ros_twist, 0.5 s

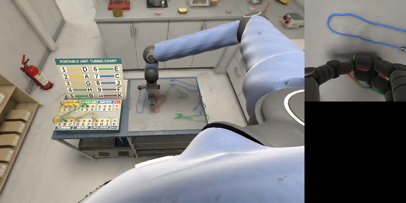R 600 -259 61, -1 0 -100, 92 -39 -1, 3, tips 0 -16 159, 15 10 161, -15 9 161. Base. Head -25 58. Camera 119 -37 900, 47 -22 -85, -43 -90 0

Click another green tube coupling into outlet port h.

twist: {linear: {x: 0.012, y: 0.026, z: -0.031}, angular: {x: 0.00, y: -0.01, z: -0.06}}
gripper: {position: 0.000}
thumb: {thumb_x: 0.000, thumb_y: 0.000, thumb_z: 0.000}
index: {index_x: 0.000, index_y: 0.000, index_z: 0.000}
middle: {middle_x: 0.000, middle_y: 0.000, middle_z: 0.000}
cmd_vel: {linear: {x: 0.000, y: 0.000}, angular: {z: 0.000}}
head: {pan: 0.00, tilt: 0.00}
